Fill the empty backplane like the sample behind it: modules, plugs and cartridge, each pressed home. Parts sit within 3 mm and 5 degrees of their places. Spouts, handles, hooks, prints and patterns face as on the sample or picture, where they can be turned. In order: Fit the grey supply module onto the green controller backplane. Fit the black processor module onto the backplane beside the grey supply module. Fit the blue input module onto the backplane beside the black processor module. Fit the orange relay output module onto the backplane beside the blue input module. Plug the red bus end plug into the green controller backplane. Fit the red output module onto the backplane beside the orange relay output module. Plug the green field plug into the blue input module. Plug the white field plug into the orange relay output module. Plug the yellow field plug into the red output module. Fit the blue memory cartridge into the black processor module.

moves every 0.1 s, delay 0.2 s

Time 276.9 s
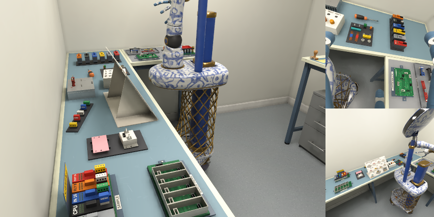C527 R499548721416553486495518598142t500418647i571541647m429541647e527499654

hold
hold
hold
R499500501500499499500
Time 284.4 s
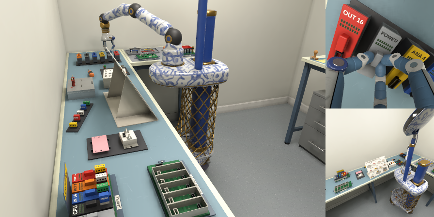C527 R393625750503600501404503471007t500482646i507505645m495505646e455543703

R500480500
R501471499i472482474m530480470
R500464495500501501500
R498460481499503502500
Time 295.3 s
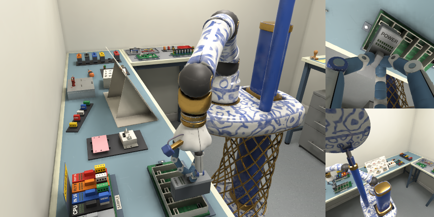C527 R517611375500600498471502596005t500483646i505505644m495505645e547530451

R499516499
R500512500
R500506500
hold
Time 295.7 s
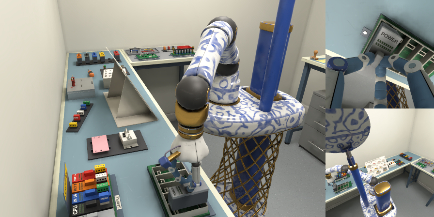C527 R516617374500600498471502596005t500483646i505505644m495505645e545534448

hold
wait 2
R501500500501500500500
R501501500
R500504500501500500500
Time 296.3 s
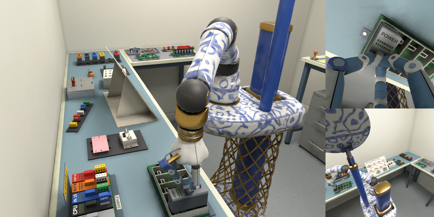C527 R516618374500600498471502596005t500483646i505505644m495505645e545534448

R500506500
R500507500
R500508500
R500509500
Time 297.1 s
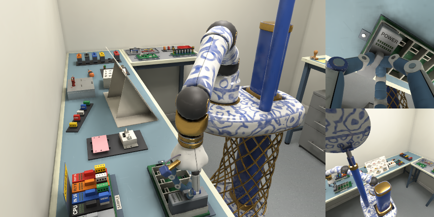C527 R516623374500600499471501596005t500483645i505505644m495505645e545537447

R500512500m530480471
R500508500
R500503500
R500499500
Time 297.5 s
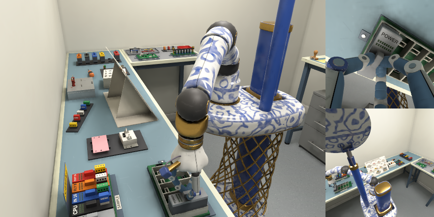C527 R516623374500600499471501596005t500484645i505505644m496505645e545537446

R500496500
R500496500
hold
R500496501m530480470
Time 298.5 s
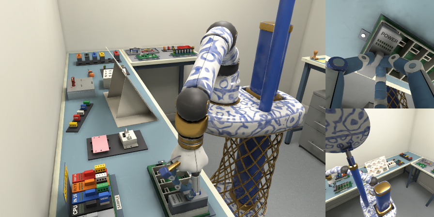C527 R516623374500600500471500596007t500482646i506506645m495506646e545537447

Rt500499499i501500499m499500499
Rt500495499i506503500m494502499
Rt500491500i511505501m488506500
Rt500493501i511504502m487505501
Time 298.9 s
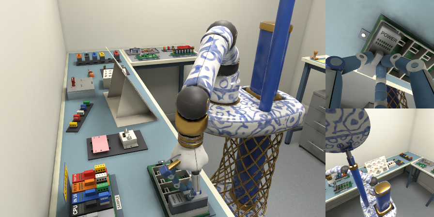C527 R516622374500600500471500596012t500480646i508507644m492507646e545537447

Rt500498501m491503501
R500499500t500502501i504501501m496501501
R500491500t500504501
R498482503t500503500
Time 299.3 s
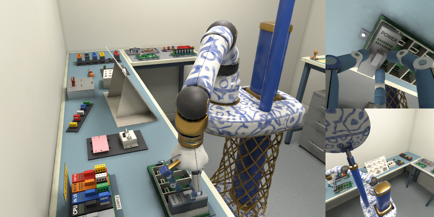C527 R516622374500600500471500596032t500473646i519511646m480512646e545537447

R491472512500497502500
R482468523500494503500
R473470535500492504500
R466476544500490505500
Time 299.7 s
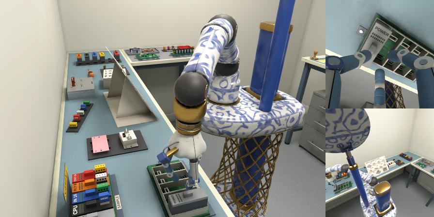C527 R513613377498600499468500595031t500476647i520512646m479512647e545532449

R463481548501488506500
R462484549501488506500
R462487550502488506500
R461489550502488507500
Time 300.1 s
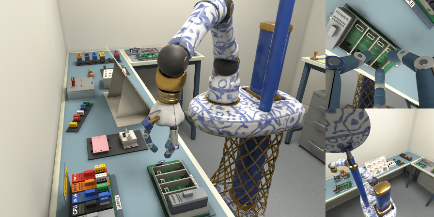C527 R498603396490600498453497588031t500477646i520512646m479512647e544518463

R461490550502488507500
R461490550502488507500
R462491549503488507500
R462492549503489507500
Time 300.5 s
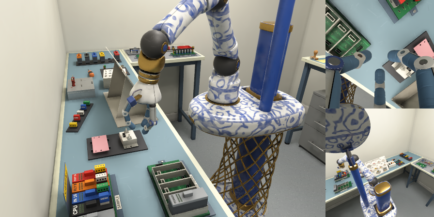C527 R481598418481598497438490578031t500477646i520512646m479512647e543509477

R461493550503489506500
R460494551503488506500
R461494550504488507500
R462494549504489507500
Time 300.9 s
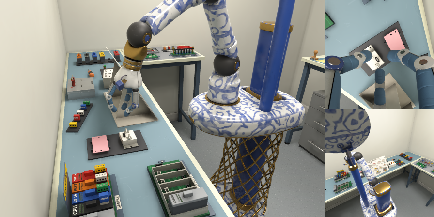C527 R463595441472596497426481565031t500477646i520512646m479512647e541504488

R461495550504489507500
R461496550504488507500
R461495550504488507500
R461495550505489508500e486502521
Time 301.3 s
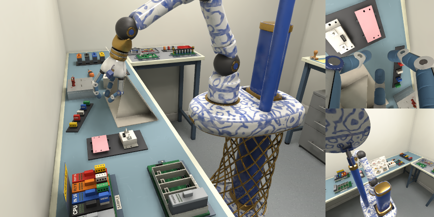C527 R446593463463593496419470550031t500477646i520512646m479512647e538503496

R461497550505489508500
R462497549505489507500
R466497545505490506500
R470497539505492506500
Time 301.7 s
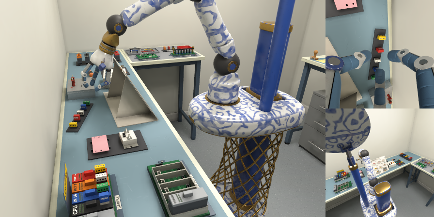C527 R428591485454589495415458533031t500477646i520512646m479512647e532504505

R478498528503494505500
R486499517502496503500
R494499508
hold
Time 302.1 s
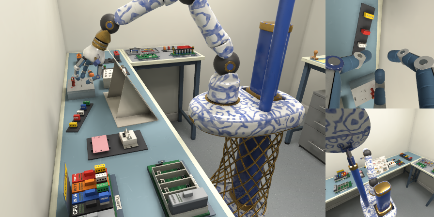C527 R417590500448586495416450520031t500477646i520512646m479512647e525507512

hold
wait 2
B500497500
B500493500
B501488500
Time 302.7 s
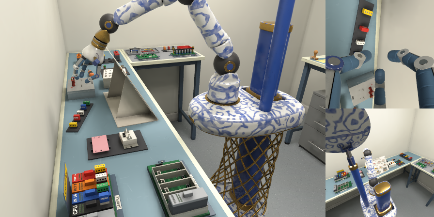C527 R416590501448585495416450519031t500477646i520512646m479512647e524507513

B501483500
B502478500
B502474500
B502469500
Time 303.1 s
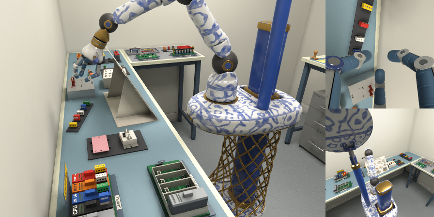C527 R414590506448585495416450519031t500477646i520512646m479512647e523507518

B502465500
R500500501 B502460500
B502456500
B503454500
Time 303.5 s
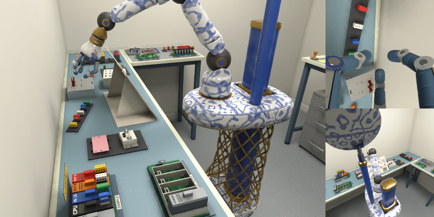C527 R409590518448585495416450519031t500477646i520512646m479512647e518507530

B503451499
B503447499
B503445500
B504442500
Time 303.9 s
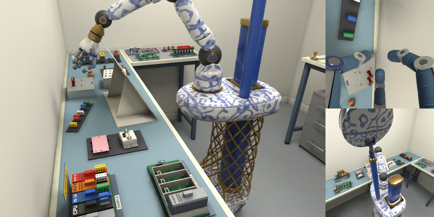C527 R402590537448585495416450519031t500477646i520512646m479512647e511507549

B504441500
B504440500
B503439500
B503438500
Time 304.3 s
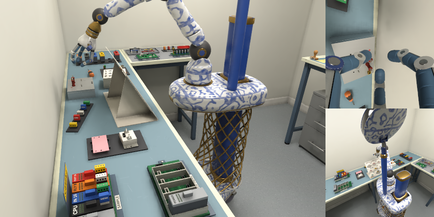C527 R393590562448585495416450520031t500477646i520512646m479512647e502507573

B504437500
B504437500
B504438500
B504439499
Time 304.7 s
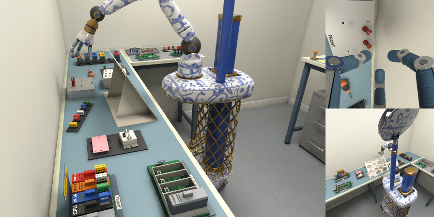C527 R384590587448585495416450520031t500477646i520512646m479512647e493507599

B504441499
B503443500
B503445500
B503447500
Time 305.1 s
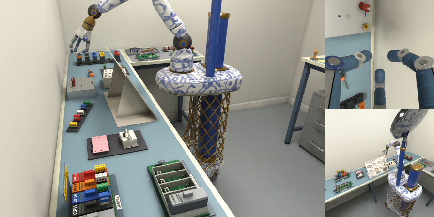C527 R374590613448585495416450520031t500477646i520512646m479512647e483507625

B503449500
B503452500
B503456500
B503460500
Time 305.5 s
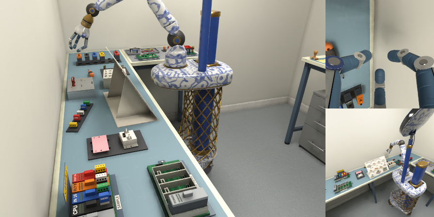C527 R366590636448585495416450520031t500477646i520512646m479512647e475507647

B502465500
B502469500
B501473500
B501477500
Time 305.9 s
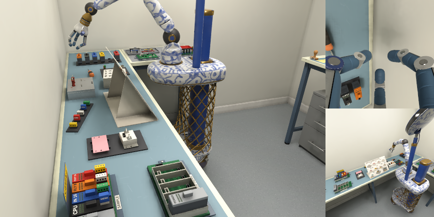C527 R360590653448585495416450520031t500477646i520512646m479512647e469507664

B501482500
B501487500
B501492499
hold
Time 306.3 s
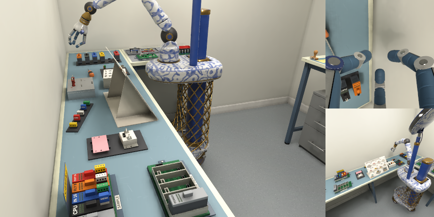C527 R357590662448585495416450520031t500477646i520512646m479512647e465507674

hold
hold
hold
hold
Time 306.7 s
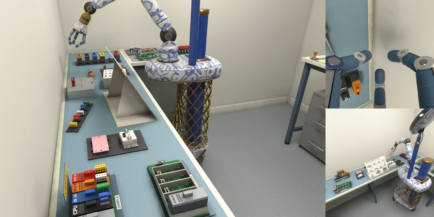C527 R356590664448585495416450520031t500477646i520512646m479512647e464507676

R499500508501499499500
R499501519502497497500
R498503533503494495500
R497505544504492493500
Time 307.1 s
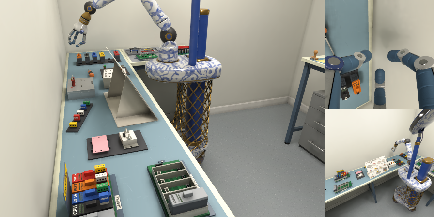C527 R356590666449586496415450519031t500477646i520512646m479512647e464507676

R495507553504491492500
R495508558505490491500
R495510560505489491500
R495511560504489491500
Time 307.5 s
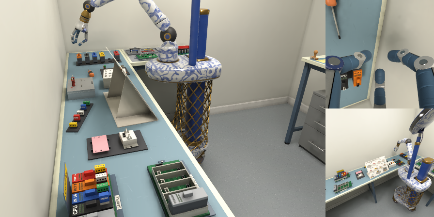C527 R355592684458590495409458507031t500477646i520512646m479512647e459511685

R495514560504489491500
R495517559504490491500
R496521557503490491500
R496525553503490492500
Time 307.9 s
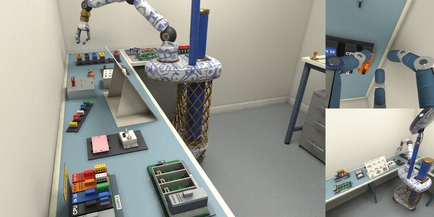C527 R353597710472596495405471488031t500477646i520512646m479512647e450523698

R496529542502492494500
R497531529502495496500
R498526517502497498500
R499518507
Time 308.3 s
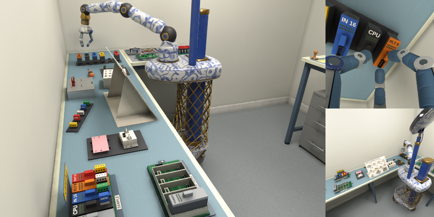C527 R352609733485599495405484474031t500477646i520512646m479512647e439546709

R499509502
hold
hold
hold
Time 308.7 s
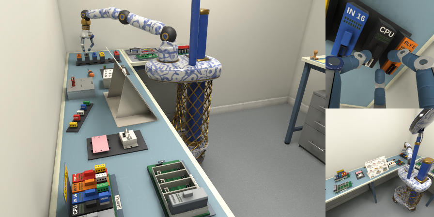C527 R352617738487599496405486471031t500477646i520512646m479512647e436554711

hold
hold
R500508499
R500516498
R500517499
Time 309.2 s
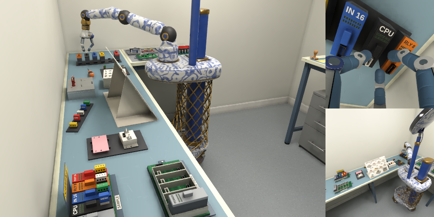C527 R352617738487599496405486471031t500477646i520512646m479512647e436554711

R500513500
R500507500
hold
R500500500
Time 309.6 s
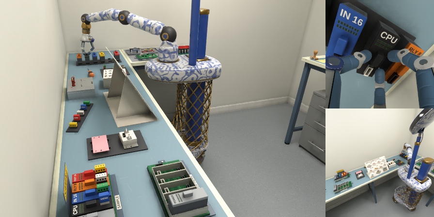C527 R352624737487599496405486471031t500477646i520512646m479512647e436555711

Rt500499500
Rt500502500i499499500m502498500
Rt500504500i497498500m504497500
Rm504497500
Rt500504500i497498500m505498500
Rt500499500i497498500m505498500
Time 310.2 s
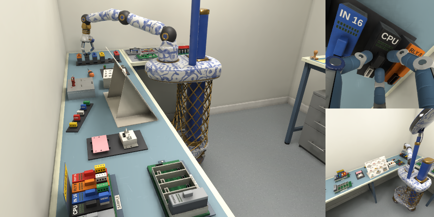C527 R352624737487599496405486471026t500479646i518511646m482510647e436555711

Ri497498501m501500500
Ri496498500
Ri498499500
Rt500511495i487492492m515491492
Rt500521490i476486483m527484482
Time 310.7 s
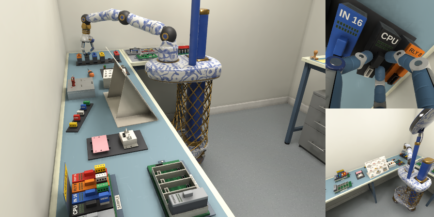C527 R352624737487599496405486471022t500479646i515509647m484509647e436555711

R500498500t500522489i476486482
R499490499t500524488i481486485m519485484
R499479499499500501500t500527486i480485483m521485482
R500469497t500529483i477484480m523483479
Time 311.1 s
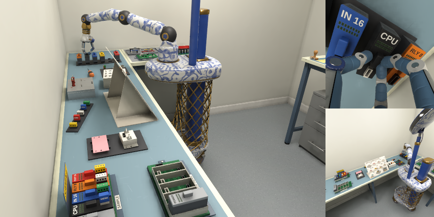C527 R352624737488599496405487471010t500478647i506507643m495506643e436555711

R502463493499501501500t500525484i477485479m523484478
R506460478498504501500
R511463462497508501500t500524485
R516469450496510502500
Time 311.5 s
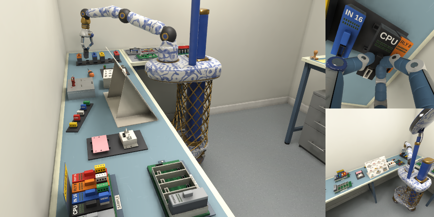C527 R352612736486599495405486472005t500483645i506505642m495505642e437550710

R518476443494510502500
R519481440494511501500
R518484438494511501500
R518486438493511501500
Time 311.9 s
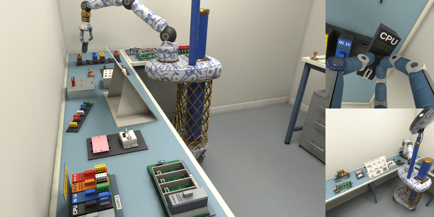C527 R358599715482598492403481486005t500483645i506505642m495505642e447527701

R518487439493511501500
R518489439493511501500
R518490438493511500500
R519490438493511500500
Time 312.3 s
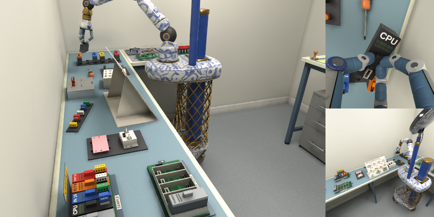C527 R365593688478597486402478505005t500483645i506505642m495505642e458513690

R519491438493511500500
R518492439492511500500
R518492438492511500500
R518492438493511500500
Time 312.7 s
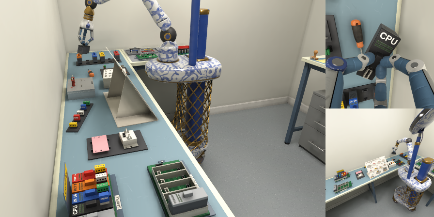C527 R373589660474595481405479524005t500483645i506505642m495505642e467506680

R519493438493511500500
R518494438492511500500
R518494439492510500500
R519494438491510500500
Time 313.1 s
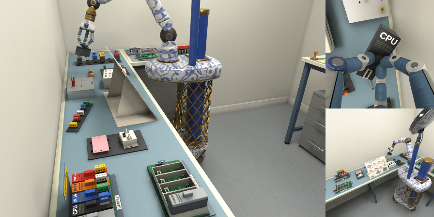C527 R381586632470592475411482542005t500483645i506505642m495505642e474502672

R519495438491511499500
R518495439492511499500
R518495439492510499500
R517496444492509499500
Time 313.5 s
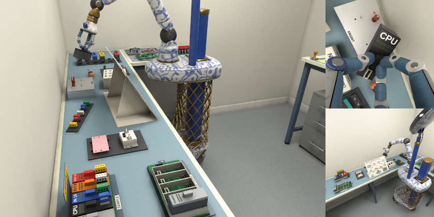C527 R389584604466589470419489558005t500483645i506505642m495505642e477502663

R515497451493508499500
R510497465495506500500
R506498477496504500500e499503493
R503498490
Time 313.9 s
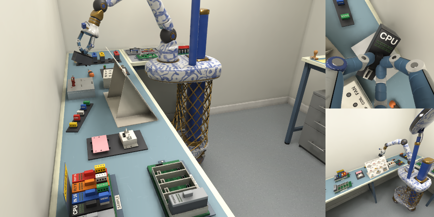C527 R396582579463586465428497570005t500483645i506505642m495505642e478504653

hold
hold
hold
hold
